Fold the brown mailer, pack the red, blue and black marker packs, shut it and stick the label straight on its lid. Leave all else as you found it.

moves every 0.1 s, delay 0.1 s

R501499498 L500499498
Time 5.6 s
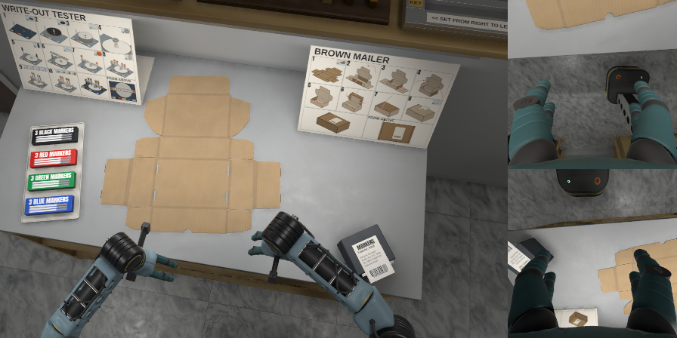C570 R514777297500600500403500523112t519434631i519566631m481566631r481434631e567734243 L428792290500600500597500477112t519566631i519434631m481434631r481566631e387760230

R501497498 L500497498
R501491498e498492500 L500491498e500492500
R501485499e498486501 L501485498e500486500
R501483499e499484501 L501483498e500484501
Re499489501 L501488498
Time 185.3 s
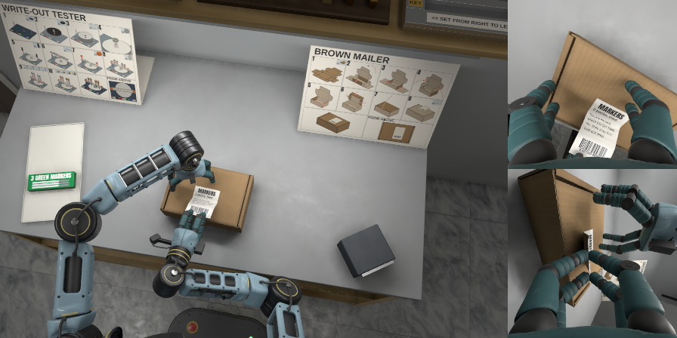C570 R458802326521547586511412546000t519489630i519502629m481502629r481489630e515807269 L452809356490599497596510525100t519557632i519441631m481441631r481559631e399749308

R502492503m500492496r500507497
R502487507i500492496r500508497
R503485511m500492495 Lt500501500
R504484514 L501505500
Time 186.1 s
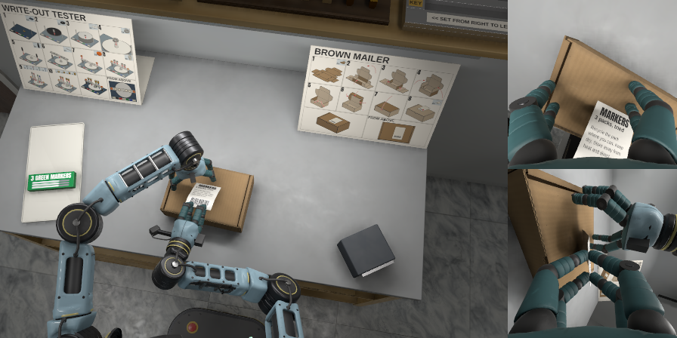C570 R459795331521547586511412546000t519489629i519501629m481502629r481490630e514803272 L452810357492600499597508525101t518558631i519441631m481441631r481559631e399749308

R502485505
R502488503
Lt500503499
hold
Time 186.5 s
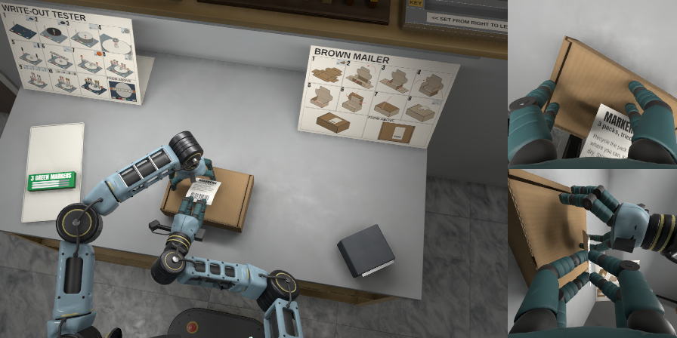C570 R459790333521547586511412546000t519489629i519501629m481502629r481490630e513801273 L452810357492600499597508525101t518558631i519441631m481441631r481559631e399749308

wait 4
Lt501503500
R502500499
hold
Lt500504499
hold
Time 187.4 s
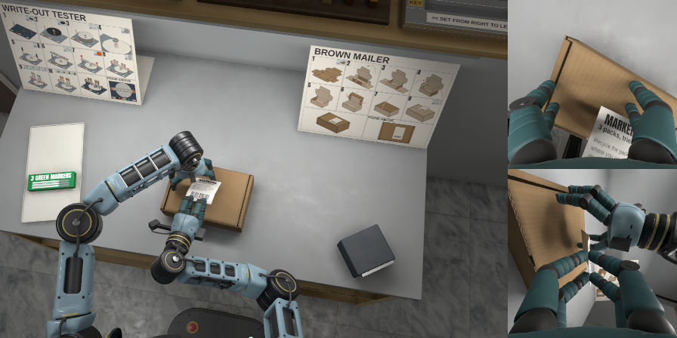C570 R460790333521547586511412546000t519489629i519501629m481502629r481490630e514801273 L452810357492600499597508525102t519559631i519441631m481441631r481559631e399749308

hold
L501494500
L499482502499501502500
L495469507499505502500
L489459510500509502500t500498500
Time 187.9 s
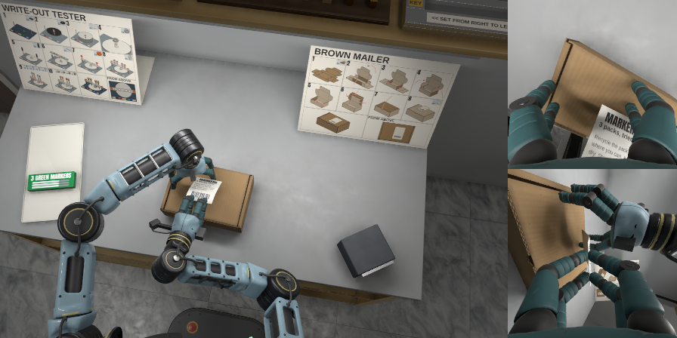C570 R460790334521547586511412546000t519489629i519501629m481502629r481490630e514801273 L452807358491600498597509523105t519562630i519441631m481441631r481559631e399748308

R500499501 L482456509500513501500
R501500505 L479459506500515501500t500497501
R503502512e505496502 L480469502500515500500
R504505516i500491495m500491495r500507497 L484479498500514500500
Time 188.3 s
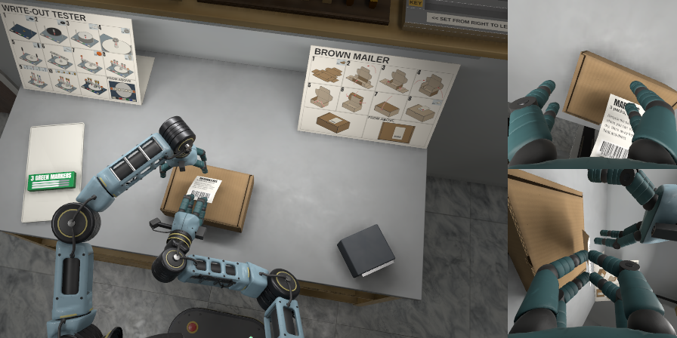C570 R460790335521547586511412546000t519489629i519501629m481502629r481490630e514801274 L446794361490599499599510509102t519559631i519441631m481441631r481559631e397743307

R504509516 L490489496500511500500
R504512514 L496497494500509501500
R503514509 L500503494
R502515504 L504507493
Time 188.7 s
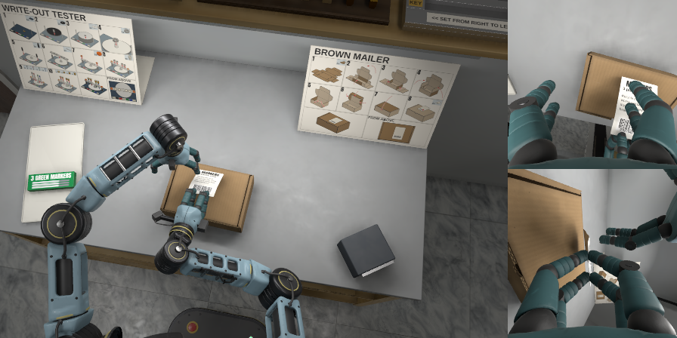C570 R461793340521547586511412546000t519488629i519501628m481502629r481490630e515801273 L443792360490599501599510498102t519559631i519441631m481441631r481559631e394742306

R501516498499500501500 L507511492500501500500
R499516493497500501500 L509513491
R498517489495500502500 L511517491
R498518488494500502500 L512520491
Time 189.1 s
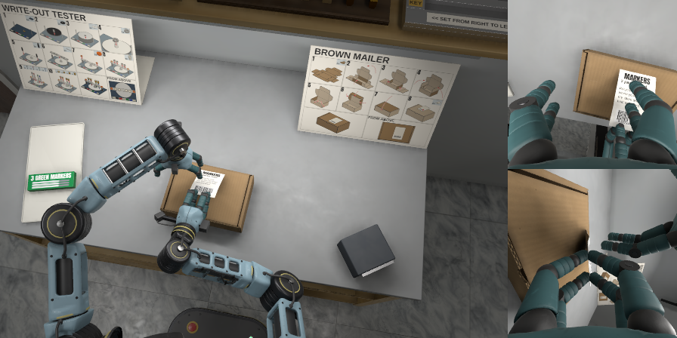C570 R461799339521549584512413548000t519488629i519501628m481502629r481490630e516803272 L446796358490599501599510497102t519559631i519441631m481441631r481559631e394743307

R498518489494500502500 L513525492e507507502
R499518492494500501500 L512529493
R500516496494500501500 L509530495
R501514499494500501500 L506529496
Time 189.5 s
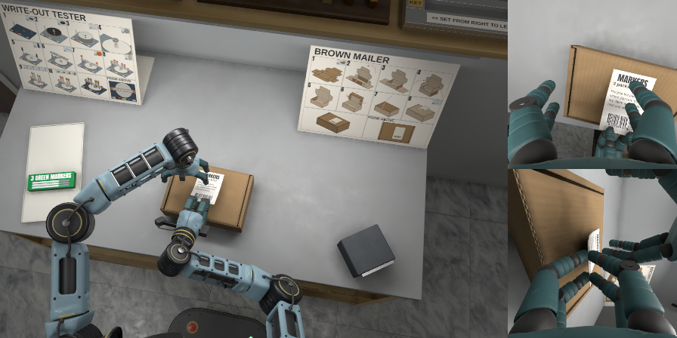C570 R460804336520555581513417553000t519488629i519501628m481502629r481490630e515805270 L449804356489599500599511497102t519559631i519441631m481441631r481559631e395745307

R501510500495500501500 L504526497
L502522497
L501516498
hold
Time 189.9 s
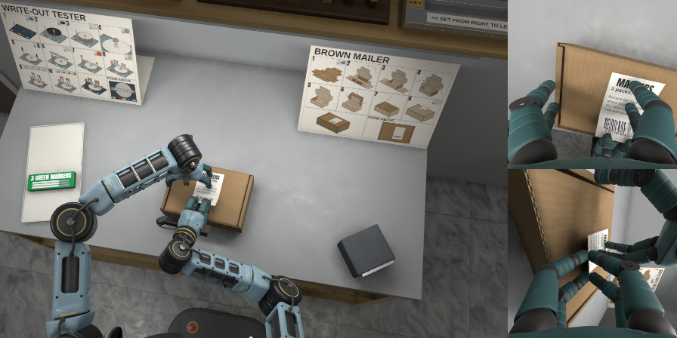C570 R460807337520559579514419557000t519488629i519501628m481502629r481489630e515806269 L450810355491600501600509498102t519559631i519441631m481441631r481559631e395748308

hold
hold
hold
hold
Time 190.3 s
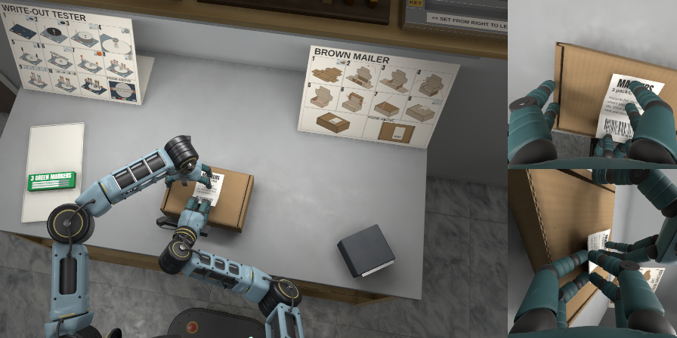C570 R460807336520559578514419557000t519488629i519501628m481502629r481489630e515806269 L450811355494600501600506497102t519559631i519441631m481441631r481559631e394749308

Rt500502500i500496498m500495498r500503499
R500498500t500499500i500499500m500499500r500499500 Lt500501500
Rt500498500i500502500m500502500r500498500
Rt500496500i500504500m500505500r500496500
